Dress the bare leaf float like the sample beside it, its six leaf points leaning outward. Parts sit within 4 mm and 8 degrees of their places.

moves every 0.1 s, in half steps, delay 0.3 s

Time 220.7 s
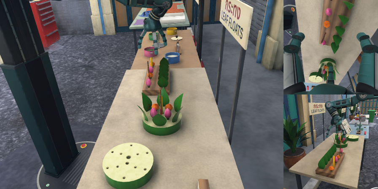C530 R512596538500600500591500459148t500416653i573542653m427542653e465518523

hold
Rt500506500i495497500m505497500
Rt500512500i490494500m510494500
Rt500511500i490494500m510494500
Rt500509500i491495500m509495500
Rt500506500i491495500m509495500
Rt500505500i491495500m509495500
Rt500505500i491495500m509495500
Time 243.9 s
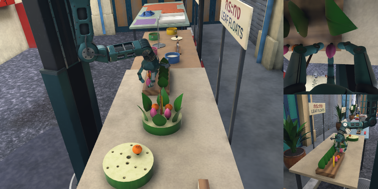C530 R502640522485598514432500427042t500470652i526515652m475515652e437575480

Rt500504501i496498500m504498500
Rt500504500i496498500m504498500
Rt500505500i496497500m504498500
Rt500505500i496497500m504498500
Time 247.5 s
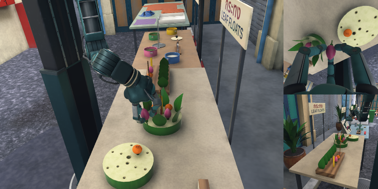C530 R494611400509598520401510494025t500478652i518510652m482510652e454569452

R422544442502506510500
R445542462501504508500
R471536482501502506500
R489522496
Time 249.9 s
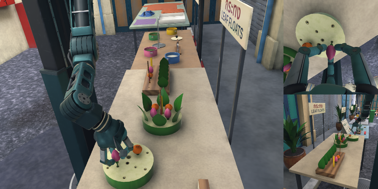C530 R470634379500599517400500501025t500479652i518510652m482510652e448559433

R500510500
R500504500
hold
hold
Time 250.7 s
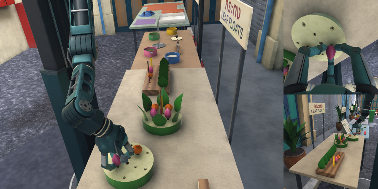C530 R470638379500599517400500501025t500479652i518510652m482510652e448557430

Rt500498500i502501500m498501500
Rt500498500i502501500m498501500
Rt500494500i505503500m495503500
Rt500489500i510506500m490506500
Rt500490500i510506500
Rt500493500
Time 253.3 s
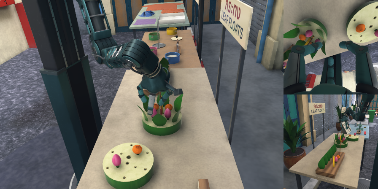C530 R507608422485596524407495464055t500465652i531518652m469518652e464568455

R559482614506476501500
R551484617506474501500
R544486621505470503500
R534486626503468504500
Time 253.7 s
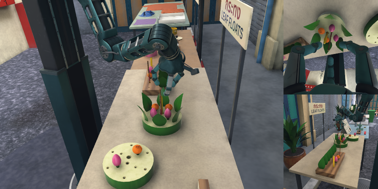C530 R521603446480595524414495449055t500465652i531518652m469518652e469569462

R526488627503466504500
R515492629503466504500
R507496631501464504500
R496498630498464502500
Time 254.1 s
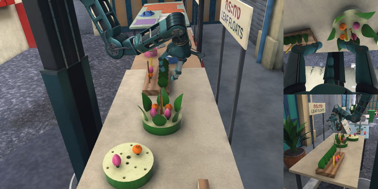C530 R527601469473594521427494432055t500465652i531518652m469518652e473569469

R488498629498464502500
R478502629500466502500
R472504628500468502500
R461508626498468500500
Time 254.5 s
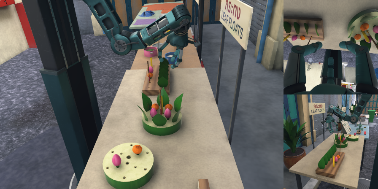C530 R527600496465593511447491415055t500465652i531518652m469518652e477569479

R455512623500468498500
R444518616501468496500
R439526611501466492500
R437540603502462486500
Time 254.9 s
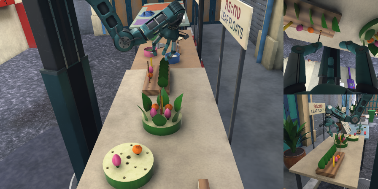C530 R519601526463593499473489404055t500465652i531518652m469518652e476569492

R441552590501456482500
R455564564502450475500
R472576539503446471500
R492586513501444469500
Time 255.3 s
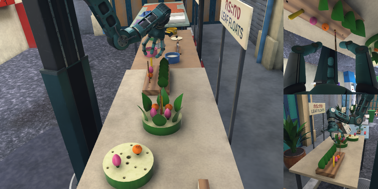C530 R506609548473596490500489401055t500465652i531518652m469518652e469570500

R506588497499442470500
R511574492500456476500
R509552491500472486500
R505528495
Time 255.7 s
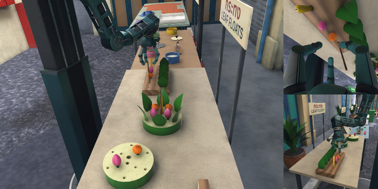C530 R503624552497599484533486407055t500465652i531518652m469518652e463571500

hold
R500500500502500500500
hold
hold
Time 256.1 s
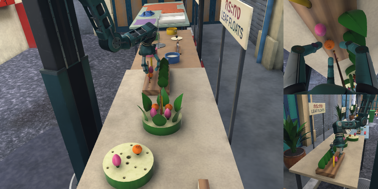C530 R505634551508598484548482414055t500465652i531518652m469518652e461572499

R500516500t500502500i498499500m501499500
R500532500t500504500i496498500m503498500
R502536500
R502528500t500504500i496498500m503498500
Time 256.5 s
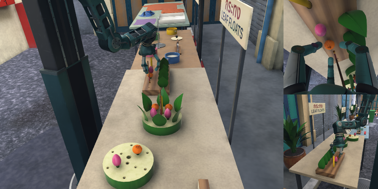C530 R505635551508599485548483414054t500465652i531518652m469518652e461572498

R500516500t500504500i496498500m503498500
R500506500500500500500t500504500i496498500
Rt500504500i496498500m503498500
Rt500504500i496498500m503498500
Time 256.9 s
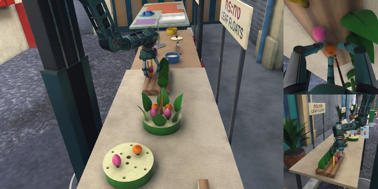C530 R505641551508599485548483414046t500469652i527516652m472516652e461572499

Rt500504500i496498500
Rt500504500i496498500m503498500
Rt500504500i496498500
Rt500504500i496498500m503498500
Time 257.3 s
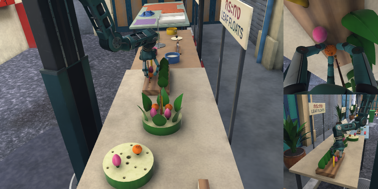C530 R505641551508599485548483414035t500475652i522513652m476514652e462572499

Rt500499501i500500499m500500501
R500498498t500502499i496497498m503498499
R500482498t500504498i494497497m505497498
R500464500t500506498i494496498m506497498
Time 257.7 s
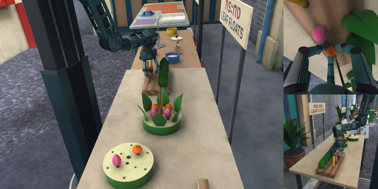C530 R505641551508599485548483414031t500477653i520512653m477513652e462572499

R500454502498500500500t500505498
R501448506492500499500
R507436519475498496500
R515426528456498489500m505497498
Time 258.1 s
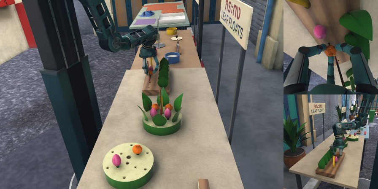C530 R505636551508599485548483414029t500478652i519511652m478513652e461572499

R525426516447498482500
R533434493446498476500
R544446457449496474500
R551458425451490473500
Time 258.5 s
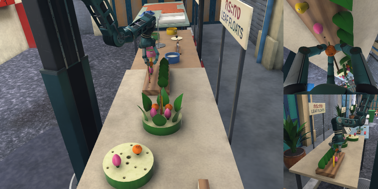C530 R508620554516590460546457423029t500478652i519511652m478513652e467567511

R553474400458484476500
R551486389465480481500
R546494379470478487500
R537496377474476490500
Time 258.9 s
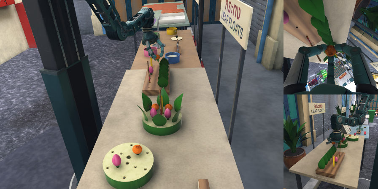C530 R517611543533569435540428443029t500478652i518511652m478512652e468565516

R527496374479474495500
R518492372482474499500
R506484370484474503500
R496476371488476504500
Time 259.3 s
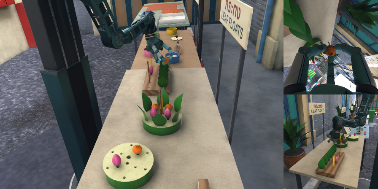C530 R527609517549551430540415466028t500478652i518511652m478512652e463570505

R486470373491478506500
R478468376493480507500
R469466379498482511500
R461468381500484514500
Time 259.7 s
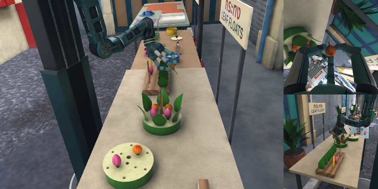C530 R528604487562546436547414483028t500478652i518511652m478512652e447575485

R453476382503486518500
R447486383503486520500
R442500388506486523500
R438516392510486527500
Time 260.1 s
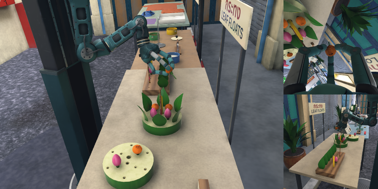C530 R522598464565551443556418490028t500479652i518511652m478512652e436574480

R435532399512484526500
R434544401514482526500
R430552404517482528500
R425556409519482527500i496498499m505496498
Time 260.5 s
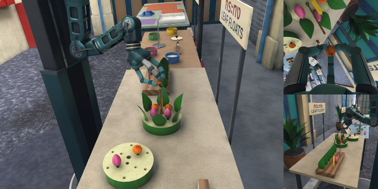C530 R510599441560566454571430492028t500479652i518511652m478512652e430574487

R419558414519480527500
R417556414521476529500m505496498
R415550414521474533500m504496498
R417544412522472535500
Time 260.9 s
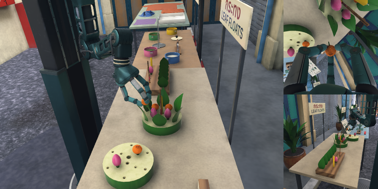C530 R492612420550583474585448497028t500479652i519511652m479512652e442575486

R434536413520470537500
R453530418516472538500
R476526441509480529500
R493526467503488516500
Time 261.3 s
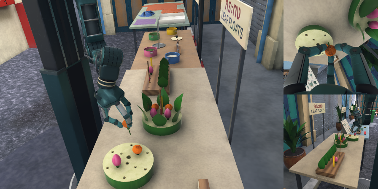C530 R476621404534594494594466507028t500479652i519511653m479512652e449574473

R502518488499494506500
Ri495497498m504496498
Rm504496498
Rm504496498
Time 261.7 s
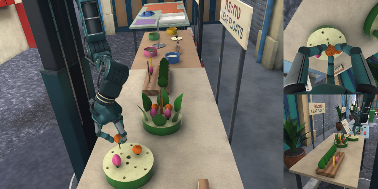C530 R471627394518598504597482519028t500479652i519511653m479512652e454571457

R502502498m503496498
R502512498504500499500m503497499
R500520500506500499500m503497499
R500522500m503496499
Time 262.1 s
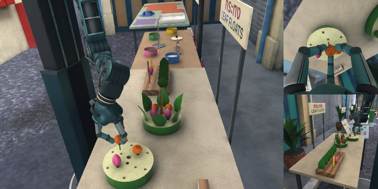C530 R471627394517598503597482519028t500479652i519511653m479512652e455570457

R500520498m504496498
R500518500m504496498
R500518500m504496498
R500512500m504496498
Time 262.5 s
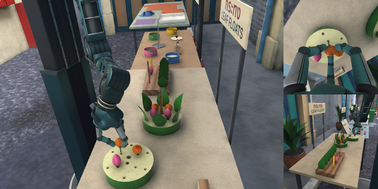C530 R471632394518598506597482518028t500479652i519511653m479512652e455570456

Rm504496498
R500500500m504496498
Rm504496498
Rm504496498
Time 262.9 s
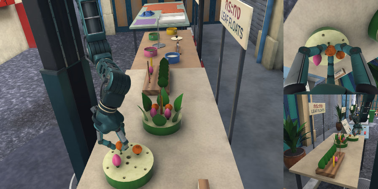C530 R471634394518598506597482518028t500479652i519511653m479512652e455570455

R500510500m504496498
R500520500m504496498
R500522500m504496498
R500520500m503496499
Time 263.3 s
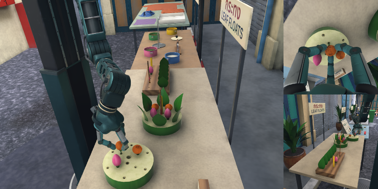C530 R471635394518598506597482518028t500479652i519511653m479512652e455570456

R500514500i496496498m503496499
Ri496496498m503496498
Rt500503499i496497498m504496498
Ri496497498m504496498
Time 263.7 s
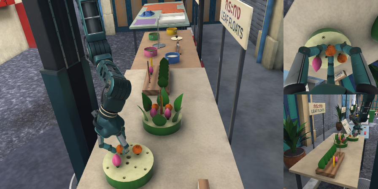C530 R471639394518598506597482518028t500479652i519511652m479512652e455570455

Ri497497498m503497498
Rt500501500i499499500m501499500
Rt500499500i500500501m499500500
Ri501500500m499501500
Rt500498500i501501500m498501500
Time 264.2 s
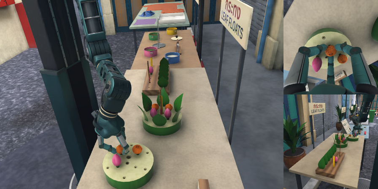C530 R471639394518598506597482518028t500479652i519511652m479512651e455570455

Rt500498500i502501499m498501500
Rt500494500i506503500m495503500
Rt500489500i510506500m491505501
R500498500m493504501
Rm496502501
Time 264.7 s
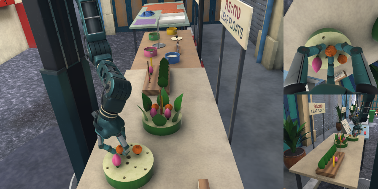C530 R471639394518598506597482518033t500476652i521512652m477513652e455570455

hold
hold
R500498500
R500482500
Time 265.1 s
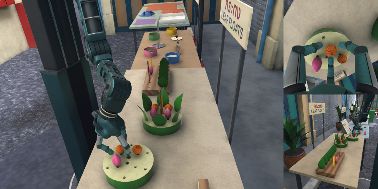C530 R471639394518598506597482518053t500465652i530518653m470518653e455570455

R500462500
R506450501502500498500
R517446503501500496500
R545448513500496490500
R574452523499494482500
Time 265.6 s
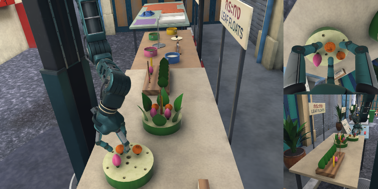C530 R471634394518598505597481518053t500465652i531518653m470518653e455570455

R596458533499494478500
R610464539498492476500
R614468545498492476500
R613472549496496476500
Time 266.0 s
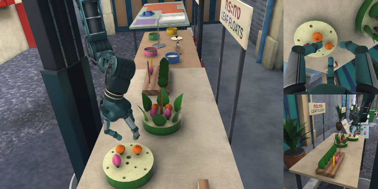C530 R483623397527596506594473521053t500465652i531518653m470518653e456570457

R610474557496498476500
R607476564498500476500
R604478570499504478500
R599480577499506478500
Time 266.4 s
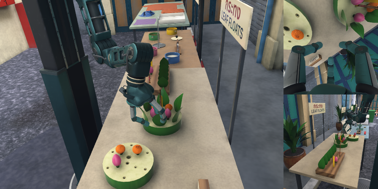C530 R507616407542591505587458526053t500465652i531518653m470518653e460571461

R593484586501508480500
R584486594505512481500
R575488600507514483500
R566490607510514484500
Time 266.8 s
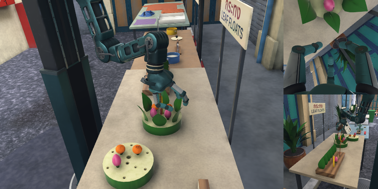C530 R529612423556583502580445524053t500465652i531518653m470518653e463571467

R557492615512516486500
R547494620513516490500
R534498622515518494500
R522500624517518495500
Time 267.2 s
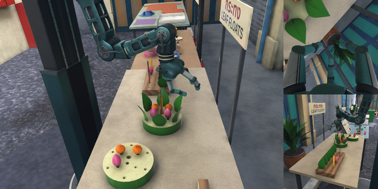C530 R545609446565576500575436512053t500465652i531518653m470518653e463572474

R512502628518518497500
R502504627516520501500
R492506627517520505500
R482508626517518507500
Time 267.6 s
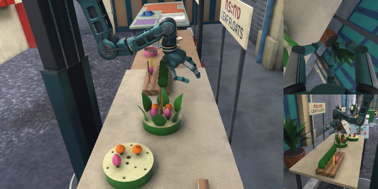C530 R551608472568573499573432495053t500465652i531518653m470518653e462573480

R475510625516516512500
R469512622515516516500
R462512619513516518500
R456516618511514520500
